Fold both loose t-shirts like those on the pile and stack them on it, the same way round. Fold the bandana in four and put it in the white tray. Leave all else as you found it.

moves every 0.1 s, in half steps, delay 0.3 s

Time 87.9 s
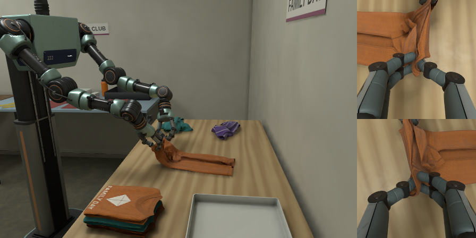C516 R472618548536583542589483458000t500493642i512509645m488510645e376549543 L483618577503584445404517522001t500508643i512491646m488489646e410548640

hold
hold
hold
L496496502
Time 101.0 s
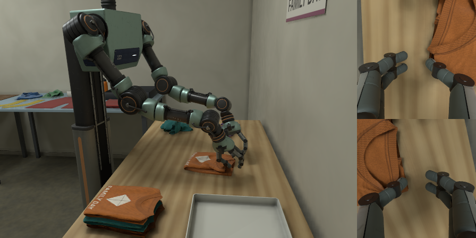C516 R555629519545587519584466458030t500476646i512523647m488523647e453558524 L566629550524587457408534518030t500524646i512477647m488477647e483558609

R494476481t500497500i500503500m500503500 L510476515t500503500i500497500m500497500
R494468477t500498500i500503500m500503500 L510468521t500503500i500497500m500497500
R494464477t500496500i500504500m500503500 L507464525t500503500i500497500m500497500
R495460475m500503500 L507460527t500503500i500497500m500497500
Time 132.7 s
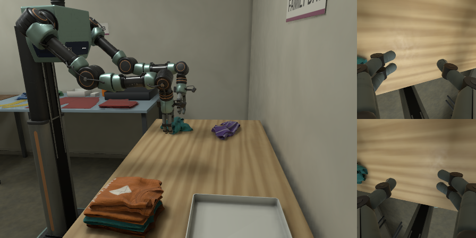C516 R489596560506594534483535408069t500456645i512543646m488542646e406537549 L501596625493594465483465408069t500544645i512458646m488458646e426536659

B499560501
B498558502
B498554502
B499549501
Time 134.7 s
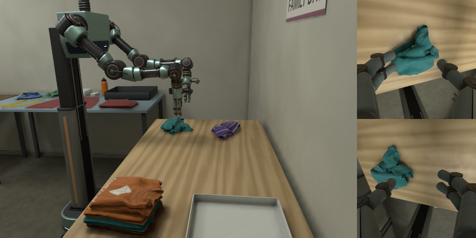C516 R500596629506594535484535408069t500456645i512543646m488542646e417537621 L511596694494594465484465408069t500544645i512458646m488458646e436536731

hold
R496504504498492496500
R493510509499482492500
R493516513497476490500
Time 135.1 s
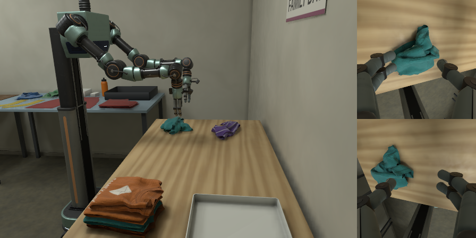C516 R500596629506594534484535408069t500456645i512543646m488542646e417537621 L511596694494594465484465408069t500544645i512458646m488458646e436536731

R493516513497476488500
R491518513497474488500
R491516511497474488500
R491518511497472488500
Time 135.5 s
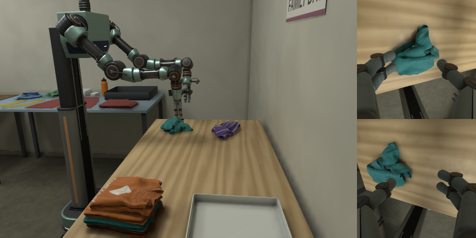C516 R499599631507594534498534406069t500456645i512543646m488542646e416538622 L511596694494594465484465408069t500544645i512458646m488458646e436536731

R491518513498470486500
R490518515496470485500
R490520515496470485500
R488520515496468485500
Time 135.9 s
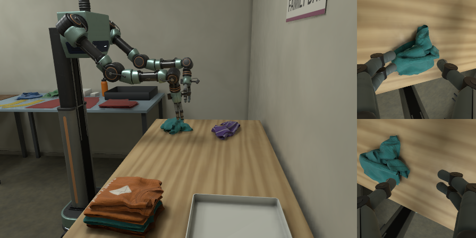C516 R498603633508594534519532407069t500456645i512543646m488542646e414541624 L511596694494594465484465408069t500544645i512458646m488458646e436536731

R488518515496468485500
R488520515496468485500
R490518515496468483500
R488518515496468483500
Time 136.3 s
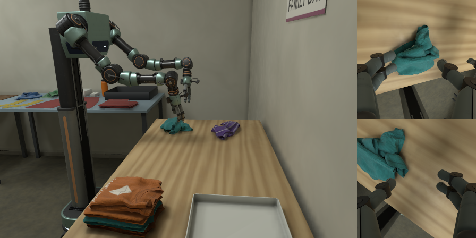C516 R496607636511594533542526413069t500456645i512543646m488542646e411543626 L511596694494594465484465408069t500544645i512458646m488458646e436536731

R488518517496468485500
R488518515496468485500
R488518515494468485500i500499500
R489518513494470485500
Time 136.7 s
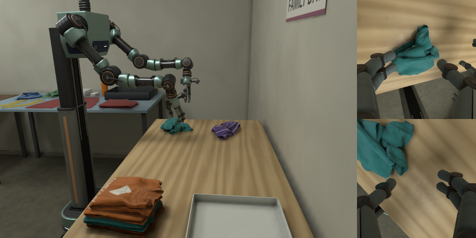C516 R494612639514593533564517425069t500456645i512543646m488542646e408546628 L511596694494594465484465408069t500544645i512458646m488458646e436536731

R488516515494470485500
R486514515496470485500
R488514515495470487500
R489514513495472487500
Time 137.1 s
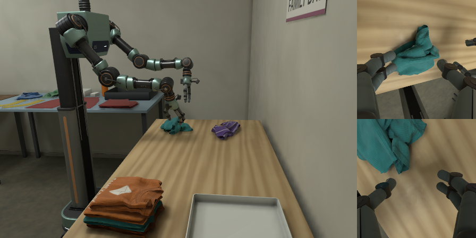C516 R493615642515593533579508439069t500456645i512543646m488542646e405548630 L511596694494594465484465408069t500544645i512458646m488458646e436536731

R491512511493474487500
R489512511493474487500
R489512511495476489500
R489510511495478489500
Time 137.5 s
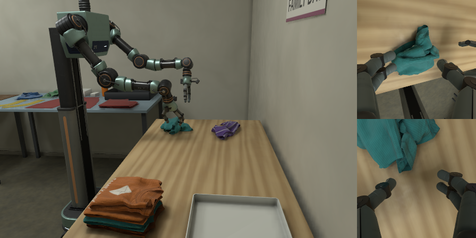C516 R491619645518593533591497459069t500456645i512542646m488542646e402549632 L511596694494594465484465408069t500544645i512458646m488458646e436536731

R491510511495480489500
R493516511
R497520512500496498500
R499522512
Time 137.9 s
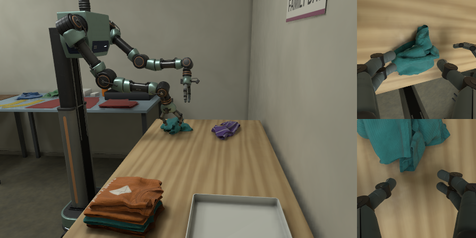C516 R489622647520593532596488476069t500456645i512542646m488542646e400551634 L511596694494594465484465408069t500544645i512458646m488458646e436536731

R501524512
R499526512
R499524512
R499522512
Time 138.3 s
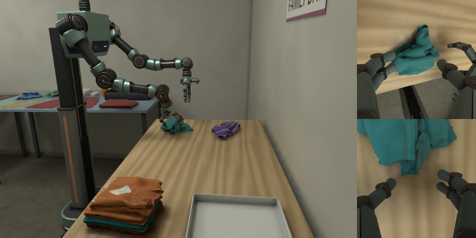C516 R489627650520592532597486479069t500456645i512542646m488542646e400551635 L511596694494594465484465408069t500544645i512458646m488458646e436536731

R499524512
R499524512
R501522510
R499512508
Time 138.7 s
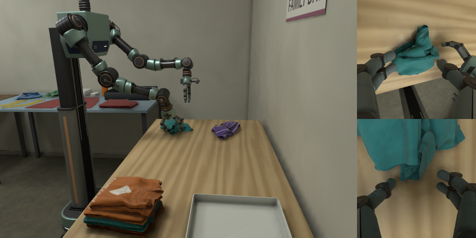C516 R489632652520592533597486479069t500456645i512542646m488542646e402549635 L511596694494594465484465408069t500544645i512458646m488458646e436536731

R498502502
hold
hold
R496498502t500503500i500498500m500498500
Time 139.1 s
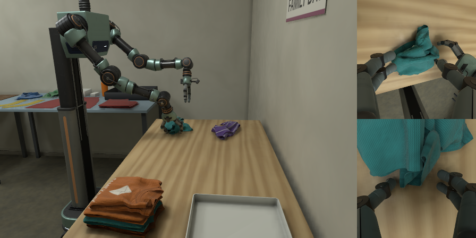C516 R490636654520592533597487479069t500456645i512542646m488542646e406547635 L511596694494594465484465408069t500544645i512458646m488458646e436536731

R496498504t500508500i500493500m500493500
R493498505t500517498i500487499m500487499
R495498506t500519497i500485499m500485499
R495498506t500521495i500483497m500483497
Rt500498501i500501501m500501501
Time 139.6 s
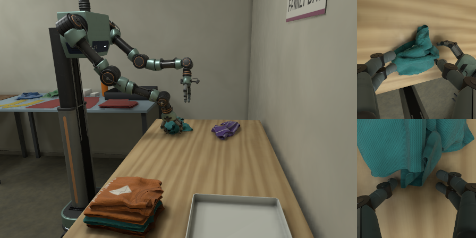C516 R489636654520592532597487479061t500461645i512539646m488539646e405547635 L511596694494594465484465408069t500544645i512458646m488458646e436536731

R496498504t500490503
Rt500489503i500506502m500506502
R496496504
R494496501t500502500i500497500m500497500
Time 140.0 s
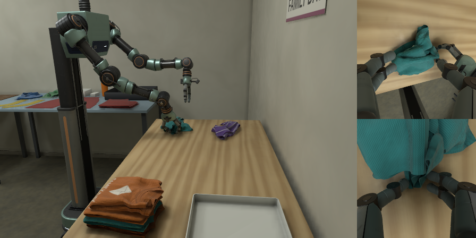C516 R489636655520592532597486479029t500479642i512525645m488525645e405548636 L511596694494594465484465408069t500544645i512458646m488458646e436536731

R494498501t500508499i500494499m500494499
Rt500516496i500489497m500489497
R496498502t500501500i500499500m500499500
R494498501t500507499i500493499m500493499
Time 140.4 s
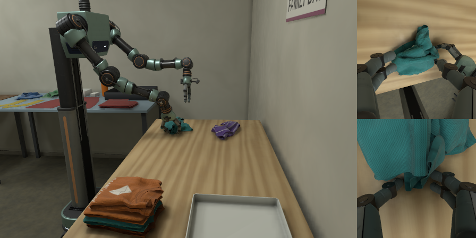C516 R488636656520592532597486479044t500469645i512530647m488530646e404548637 L511596694494594465484465408069t500544645i512458646m488458646e436536731

Rt500513496i500488497m500488497
R494498501t500522492i500481495m500481495
Rt500520492i500483495m500483495
R496498502t500513495i500487497m500488497
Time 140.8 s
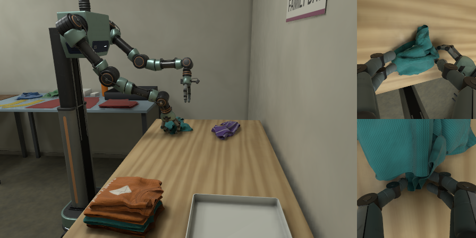C516 R488637656520592532597486479028t500478644i512523645m488523645e404548637 L511596694494594465484465408069t500544645i512458646m488458646e436536731

R496498502t500506499i500493499m500493499
Rt500504500i500495500m500494500
Ri500495499
R496496500t500503500i500496499m500496499
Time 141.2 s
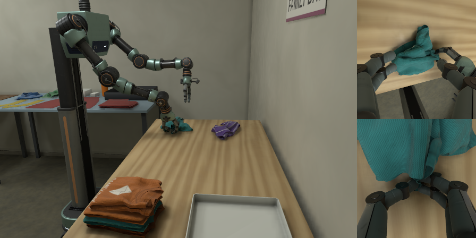C516 R487637656520592532597486479000t500495639i512509642m488509642e403549637 L511596694494594465484465408069t500544645i512458646m488458646e436536731

Rt500506498i500493498m500493498
R494498501t500505498i500494498m500494498
Rt500504499i500495499
Rt500511495i500490496m500490496
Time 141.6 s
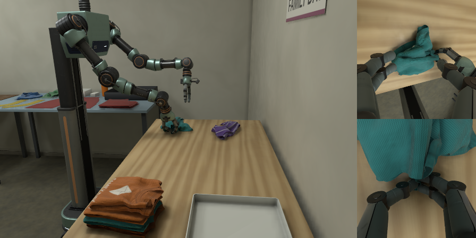C516 R487637656520592532597486479000t500494641i512508644m488509644e403549637 L511596694494594465484465408069t500544645i512458646m488458646e436536731

Rt500513494i500488495m500488495
Rt500515492i500486494m500486494
Rt500515492m500486494
Rt500515492i500486494m500485494
hold
Rt500516491i500486493m500485493
Ri500485493
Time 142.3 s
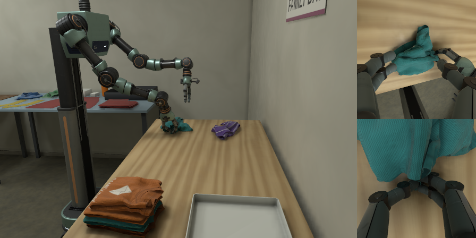C516 R487637656520592532597486479000t500495642i512507645m488507645e402549637 L511596694494594465484465408069t500544645i512458646m488458646e436536731

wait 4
R495494487
R495490475502500498500
R493484467504500498500
R495482467504500498500
R495480469504500498500
R495480471504500500500
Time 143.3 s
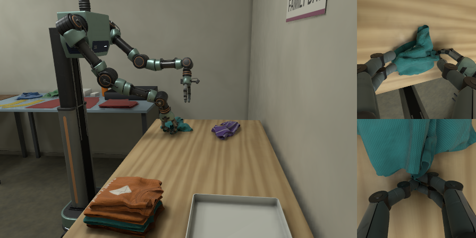C516 R486636653520592533597486479000t500495642i512506645m488507645e401550636 L511596694494594465484465408069t500544645i512458646m488458646e436536731

R497476474504500500500
R499474476504498498500
R496472477504500498500
R496472479504500500500
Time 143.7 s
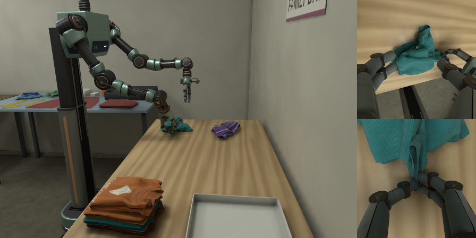C516 R486632647521591536597487478000t500495642i512506645m488507645e398552632 L511596694494594465484465408069t500544645i512458646m488458646e436536731

R498470484506500501500
R500470486506500499500
R499470488506500499500m500485493
R497466490508500499500
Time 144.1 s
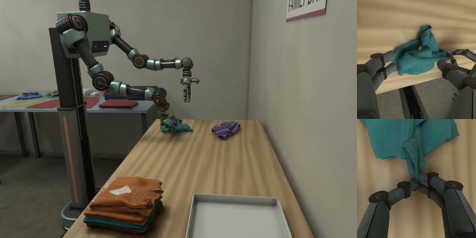C516 R486626643521590539597487478000t500495642i512506645m488507645e397553629 L511596694494594465484465408069t500544645i512458646m488458646e436536731

R499460492510500497500
R499456492512500497500t500517491
R501452492512500499500
R501448492512500499500
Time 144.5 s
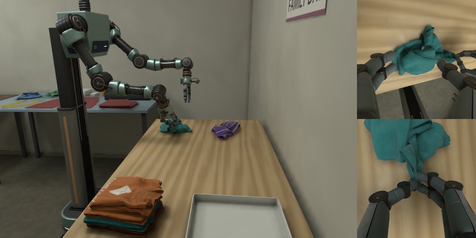C516 R486620640522587544597487478000t500495642i512506645m488507645e395553626 L511596694494594465484465408069t500544645i512458646m488458646e436536731

R501446492510500497500
R501444492510500497500m500484492
R501442494512500497500
R501438494512500499500
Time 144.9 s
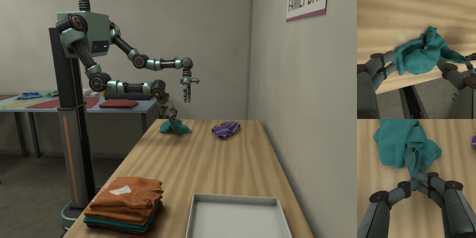C516 R486611639523584550596488477000t500495642i512507645m488507645e395554623 L511596694494594465484465408069t500544645i512458646m488458646e436536731

R501436494510500499500
R501436492510498497500
R501436494512498497500
R500436496512500499500
